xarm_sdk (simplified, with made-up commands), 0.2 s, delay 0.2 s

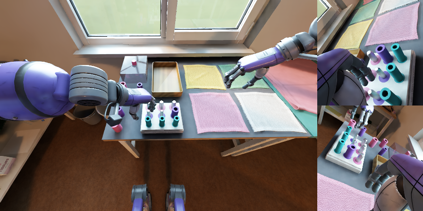R 486 -311 199, 0 0 -100, 20 98 0, 46, tips 15 17 125, 23 77 126, 6 77 125, -10 40 66. L 398 58 135, -1 1 -100, -65 76 1, 50, tips 15 -14 125, 24 -80 126, 7 -79 126, -10 -40 66. Base. Head 0 55. Camera 182 -1 493, 57 0 -82, 0 -100 0
right.set_servo_cartesian([486.0, -310.9, 198.7, 180.0, 0.1, 168.3])
right.set_gripper_position(403)
right.move_thumb(14.8, 16.5, 124.7)
right.move_index(23.3, 77.2, 125.9)
right.move_middle(6.5, 77.0, 125.2)
right.move_ring(-9.8, 40.2, 65.6)
left.set_servo_cartesian([397.6, 57.6, 135.3, 179.3, 0.1, -139.7])
left.set_gripper_position(447)
left.move_thumb(14.6, -14.2, 124.5)
left.move_index(24.0, -80.0, 125.7)
left.move_middle(6.7, -79.3, 125.6)
left.move_ring(-9.8, -40.2, 65.5)
base.move(0.0, 0.0, 0.0)
head.move(-0.1, 55.0)

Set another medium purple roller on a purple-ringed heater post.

right.set_gripper_position(400)
right.move_thumb(14.8, 16.4, 124.7)
right.move_middle(6.4, 76.3, 125.1)
right.move_ring(-9.9, 40.6, 65.1)
left.set_servo_cartesian([433.7, 130.4, 144.5, 179.4, 0.1, -142.5])
left.set_gripper_position(448)
left.move_thumb(14.7, -13.9, 124.5)
left.move_index(24.0, -80.2, 125.7)
left.move_middle(6.6, -78.9, 125.6)
left.move_ring(-9.8, -40.2, 65.6)
base.move(-0.1, 0.2, 0.0)
head.move(-0.3, 55.0)
